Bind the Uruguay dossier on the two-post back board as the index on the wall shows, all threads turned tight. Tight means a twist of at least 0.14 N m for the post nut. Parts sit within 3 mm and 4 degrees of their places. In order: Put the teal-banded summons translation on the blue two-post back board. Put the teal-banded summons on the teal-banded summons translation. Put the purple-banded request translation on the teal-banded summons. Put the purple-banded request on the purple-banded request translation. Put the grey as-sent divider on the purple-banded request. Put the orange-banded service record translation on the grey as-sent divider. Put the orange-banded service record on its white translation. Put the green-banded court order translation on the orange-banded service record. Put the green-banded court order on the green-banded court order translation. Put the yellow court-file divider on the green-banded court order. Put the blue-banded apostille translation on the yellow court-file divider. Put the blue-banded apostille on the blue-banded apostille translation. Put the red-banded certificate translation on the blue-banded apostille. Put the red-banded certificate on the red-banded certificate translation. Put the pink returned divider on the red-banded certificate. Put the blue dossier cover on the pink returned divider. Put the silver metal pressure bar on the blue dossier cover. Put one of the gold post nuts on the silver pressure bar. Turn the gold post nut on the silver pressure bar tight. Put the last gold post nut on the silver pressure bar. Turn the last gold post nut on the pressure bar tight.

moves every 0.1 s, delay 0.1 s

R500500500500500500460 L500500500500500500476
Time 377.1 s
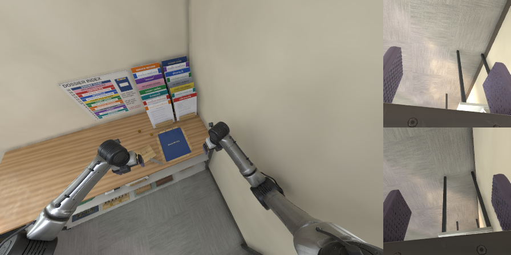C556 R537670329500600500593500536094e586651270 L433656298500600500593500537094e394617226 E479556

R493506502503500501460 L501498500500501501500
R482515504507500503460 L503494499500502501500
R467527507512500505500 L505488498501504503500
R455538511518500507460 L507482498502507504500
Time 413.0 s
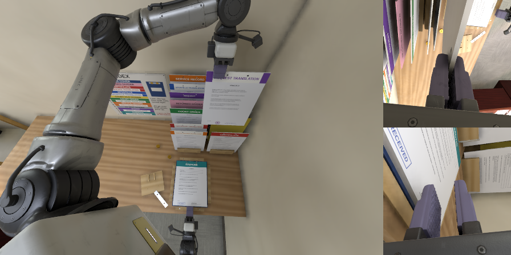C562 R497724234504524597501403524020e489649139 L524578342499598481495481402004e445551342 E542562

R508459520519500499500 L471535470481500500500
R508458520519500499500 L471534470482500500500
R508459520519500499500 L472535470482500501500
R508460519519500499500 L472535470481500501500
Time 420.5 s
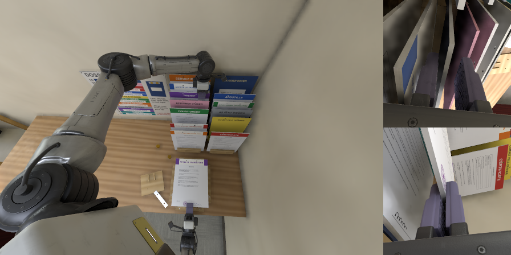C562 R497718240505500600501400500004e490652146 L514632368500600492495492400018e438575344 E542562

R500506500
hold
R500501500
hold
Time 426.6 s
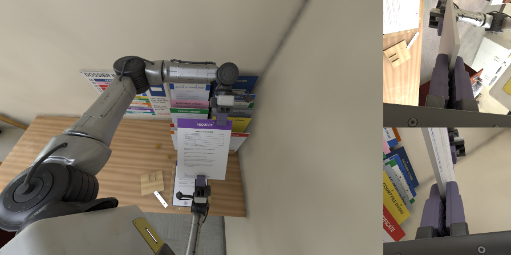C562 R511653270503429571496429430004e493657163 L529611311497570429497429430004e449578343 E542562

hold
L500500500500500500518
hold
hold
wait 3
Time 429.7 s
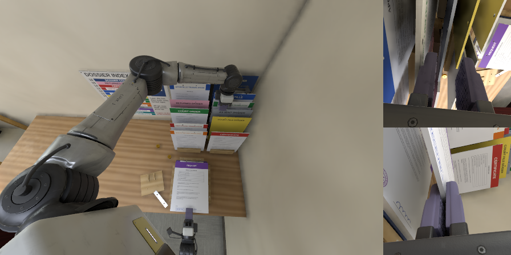C562 R497714234505501600500400501004e488649139 L540637353499600491495491400025e462576340 E542562

hold
R500500503 L500502500
R500500506 L500506499
R500501510 L500512499
R500502513 L500515499
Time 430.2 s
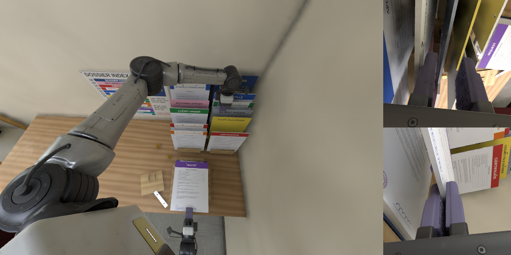C562 R497714235505500600500400500004e488649140 L540639353499600491495491400025e462577340 E542562

R500502512 L500516499
R500503509 L500514499501500499475
R500506504 L500510499
R500508501 L500505500500500500500
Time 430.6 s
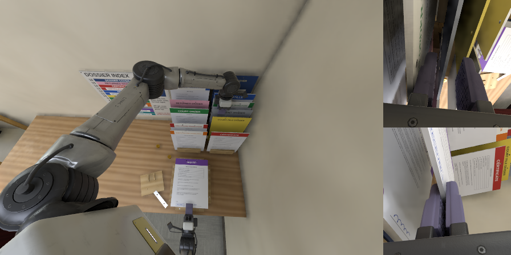C562 R497716240505500600500400500004e489651144 L540645352500600492495492400025e463581340 E542562

R500509500 L500502500
R501509501
R501507501
R500504500
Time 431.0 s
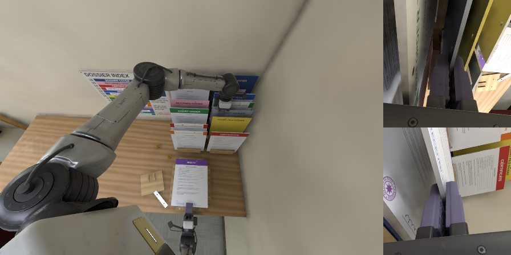C562 R497719240505500600500400500004e490652148 L540647352500600492495492400003e463581340 E542562

hold
hold
R500500500
hold
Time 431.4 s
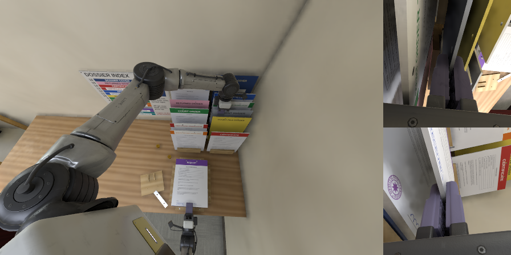C562 R497721240505500600500400501004e490653149 L540647352500600492495492400003e463581340 E542562

L500499500
R500501501500500500500 L500493500
R500503501498500500500 L500483499
R500505501497500500500 L501469499501500499500e495482503
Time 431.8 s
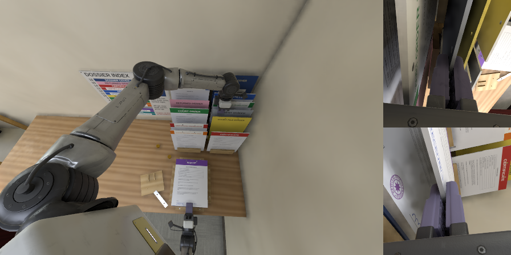C562 R497721240505501600500400501004e490653149 L540646352499600492495492400003e463581340 E542562

R500507501496500501500 L501457499502500499500e496475504
R500507501496500501500 L501450499502500500500e494473503
R500506500496500500516 L499448498502500500500e494474503
R500503500 L500447498e495472501
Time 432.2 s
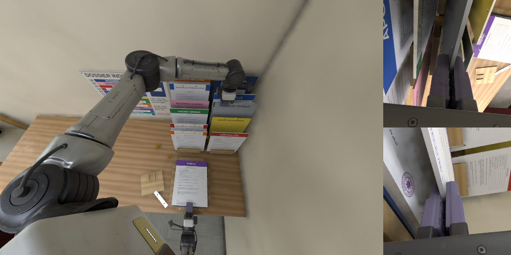C562 R497725240505508600501400508004e491653150 L540627351499600495495495400003e461572341 E542562

Re501501499 L500447498502500500500
R500500499499500500500 L500447497502500500500
R500501499498500500500 L501446496503500499500
R500504497495500500500 L500449494503500500500
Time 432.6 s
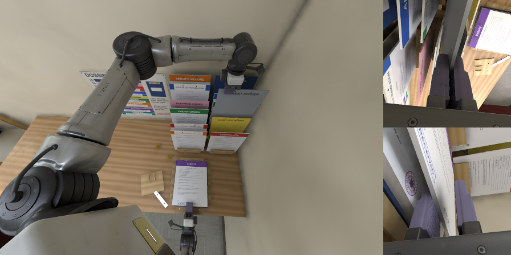C562 R497726240505510599500401510020e491653149 L540606350500600498495498400003e459560341 E542562

R500505493492500500500 L500449491504500500500
R500504488493500500500 L498454489
R499502485495500500500 L494463487500500499500
R500498485499500500500 L486482484495500500500
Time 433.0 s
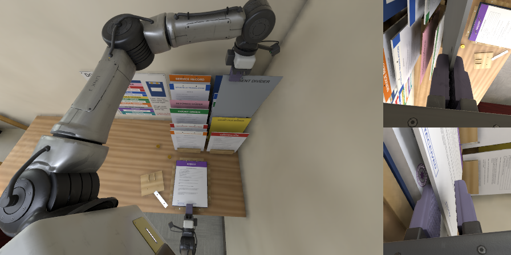C562 R497728237505520598501402520020e490652146 L540583346500600502495502400003e459550340 E542562

R501491489503500500500 L478501480490500500500e478502505
R504480500508500500500 L472516478485500500500
R506469510513500500500 L468524477482500501500
R508462518516500499500 L468528477481500501500
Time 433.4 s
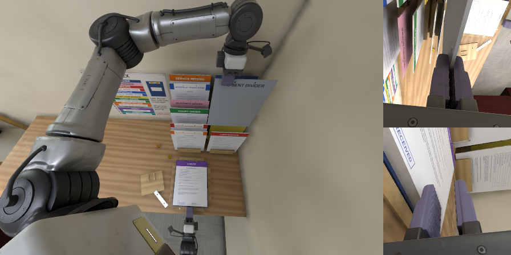C562 R498721235505513599501401513020e490650141 L529584337500599486495486401003e451550342 E542562

R508458521518500499500 L468527476481500501500
R509456522519500499500 L467527476481500501500
R509456522519501499500 L467527476482500501500e468523502
R510456522519501500500e503504510 L467527476482500501500e467521500
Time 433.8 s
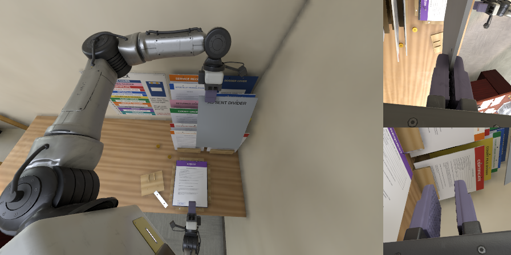C562 R501703243504486599499401487020e490650141 L515596327498591459495459409003e437561344 E542562

R509456522519500500500e504507510 L467526477481500501500e467520498
R509457521518500499500 L469526478482499501500
R509456520518500499500 L472522479484500500500
R509457521519500499500 L479517485487500501500
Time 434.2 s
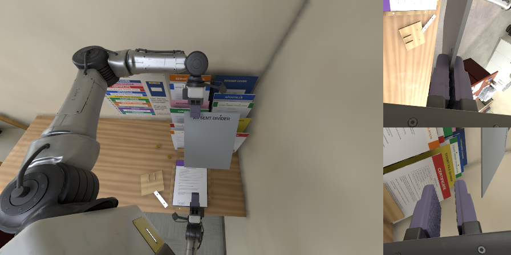C562 R505687251505463593498407463020e491652146 L503606318497580439496439421003e423570343 E542562

R509457520519500499500 L487510491492500501500
R509459519518500499500 L494505496496500500500
R508463517516500499500
R506472513512500499500
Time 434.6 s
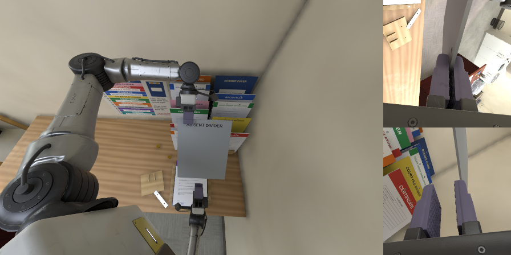C562 R509666261504437577497423437020e493655154 L497611313496571429497429429003e417574342 E542562

R504482508508500500500
R501492504504500500500
R500498501
hold
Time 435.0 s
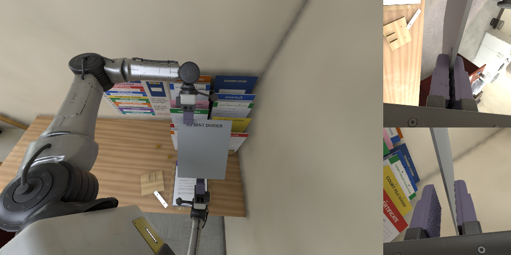C562 R510660264503429571496429429020e494656159 L497611313496571429497429429003e417575342 E542562

hold
R500500500
R500499501
R500497503
R500494506
R501490510
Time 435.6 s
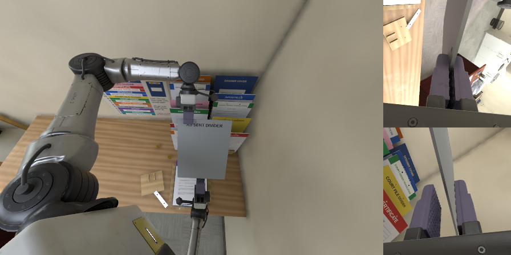C562 R510659264503429571496429429020e494656160 L497611313496571429497429429003e417575342 E542562

R501487513
R500488512
R500492508
R500496503
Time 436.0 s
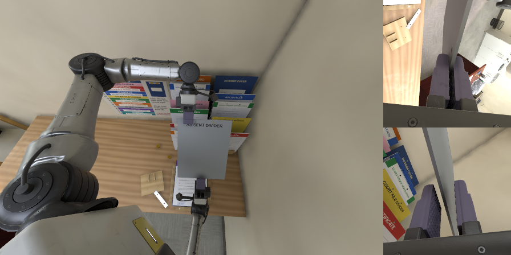C562 R511654269503429571496429429020e494657162 L497611313496571429497429429003e417575342 E542562

R500499501
hold
R500500500500500500480
hold
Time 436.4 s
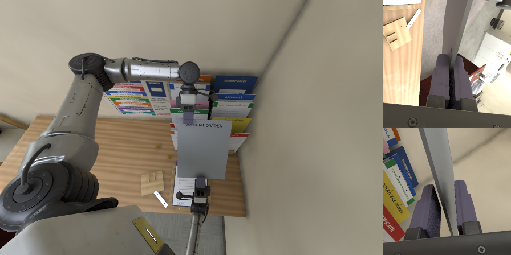C562 R511653270503429571496429429020e494657163 L497611313496571429497429429003e417575342 E542562

hold
hold
hold
hold
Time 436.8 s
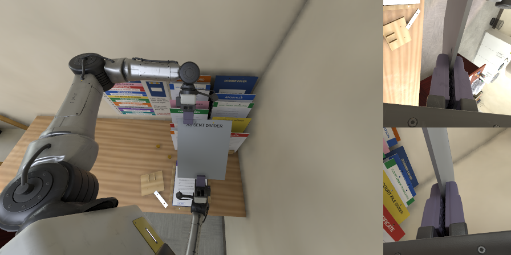C562 R511653270503429571496429429003e494657163 L497611313496571429496429430003e417575342 E542562

L500500500500500500519
hold
hold
hold
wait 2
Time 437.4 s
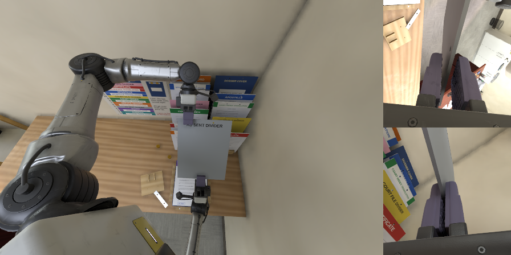C562 R511653270503430571496429430002e494657163 L497611313496570429496429430020e417575342 E542562

R500500500 L500499501
R500502499 L500497503
R500505496500500500500 L500495506501500500500
R498513491497500500500 L502497511503500500500
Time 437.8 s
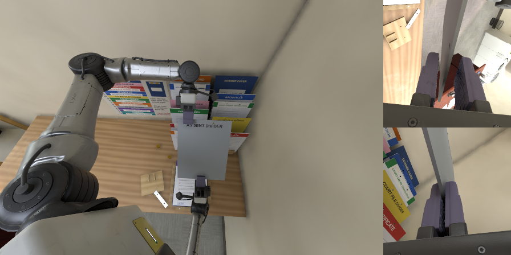C562 R511654270503430571496429430002e494657163 L497611314496570429496429430022e417574342 E542562

R495522485493500501500 L505503514506500500503
R492534479488500501500 L508516513510500499500
R490542475485500500500 L510529511514500499500
R490546473483500500500 L512537510516500499500e512502502
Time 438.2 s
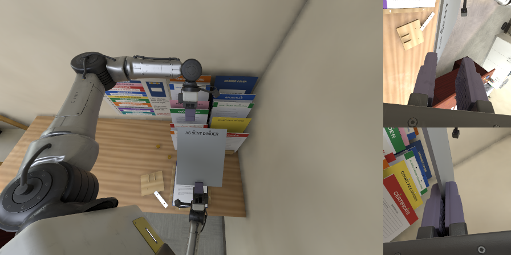C562 R508666263504440580497420440002e493655156 L499614320497578438496438422025e419574342 E542562

R490548473482500501500 L513539511517500499500e514502502
R489548473482500501500 L513539512518500499500e513508501
R488548472482500501500 L512539511518500499500e513509501
R488549472482500501500 L512539511518500499500
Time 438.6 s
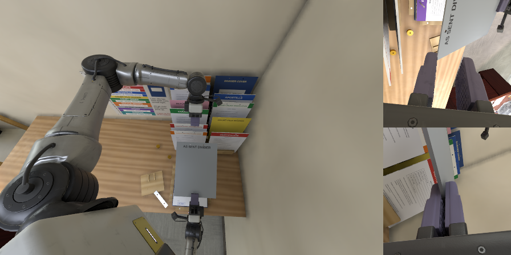C562 R503687251505464593498407464002e491652146 L505632324498591460495459409025e424577343 E542562

R489548472483500501500 L512539511518499499500
R489545473484500501500 L512538511517500499500
R490543475484499500500 L511538509515500499500
R493532481488499500500 L508535506511500499500
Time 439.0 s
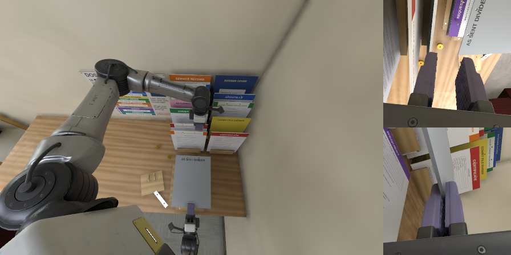C562 R498707239505490599500401490002e489650141 L510648329499599484495484401025e431581343 E542562

R496520487492500501500 L505530503507500500500
R498509495 L502522501
R499503499 L500514500e503504499
L499507500501500499500e501500500
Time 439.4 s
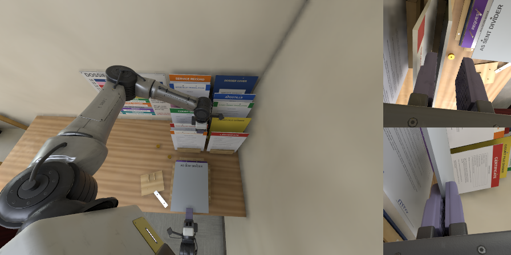C562 R497715234505501600500400501002e489649139 L512659330499600492495492400025e435586343 E542562

R500499501
hold
hold
R500500503 L501503500
